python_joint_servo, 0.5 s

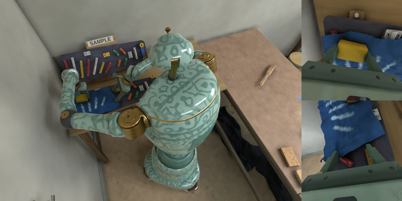R joints 73 16 -88 103 65 -58 44, 447 118 87, 25 65 -72, 90 -42 -6, 79. L joints 84 41 -80 75 112 -108 36, 575 292 98, 1 4 -100, -54 -84 -4, 72. Torso joints 299. Base. Camera -275 400 1120, 43 -34 -84, -68 -74 -5
right.servo_j([1.270, 0.280, -1.528, 1.792, 1.126, -1.006, 0.760])
right.gripper.move(0.079)
left.servo_j([1.471, 0.708, -1.393, 1.314, 1.954, -1.887, 0.625])
left.gripper.move(0.072)
torso.move(0.299)
base.move(0.000, 0.000, 0.000)

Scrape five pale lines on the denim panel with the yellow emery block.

right.servo_j([1.271, 0.260, -1.554, 1.761, 1.132, -1.034, 0.752])
left.servo_j([1.479, 0.634, -1.346, 0.911, 1.864, -1.843, 0.421])
left.gripper.move(0.062)
torso.move(0.297)
